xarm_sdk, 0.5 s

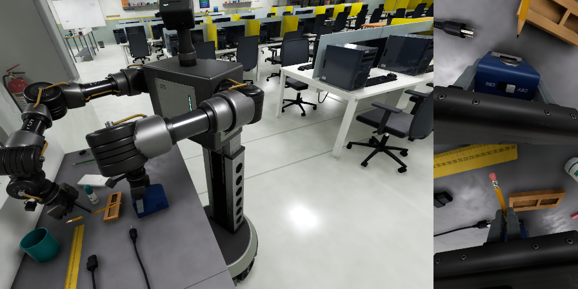R 537 -96 91, -36 16 -92, -42 -91 0, 6. L 381 -23 54, 16 -7 -98, -43 -90 0, 76. Base. Camera 571 580 673, -61 -55 -57, -64 77 -6
right.set_servo_cartesian([537.2, -95.6, 90.6, 179.7, 22.9, -25.2])
right.set_gripper_position(50)
left.set_servo_cartesian([381.3, -22.9, 53.7, -179.9, -10.1, -25.4])
left.set_gripper_position(587)
base.move(0.0, 0.0, 0.0)

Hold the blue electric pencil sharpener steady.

right.set_servo_cartesian([518.8, -87.6, 78.9, 179.8, 22.8, -25.0])
right.set_gripper_position(0)
left.set_servo_cartesian([381.2, -22.9, 53.9, -180.0, -10.1, -25.3])
left.set_gripper_position(499)
